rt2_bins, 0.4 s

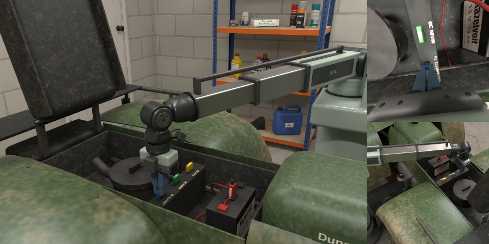R 430 820 144, 0 0 -100, -100 0 0, 8. Camera -3 1394 625, 49 -79 -37, -86 -52 -2

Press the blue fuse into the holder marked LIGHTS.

0 128 128 123 128 128 128 255
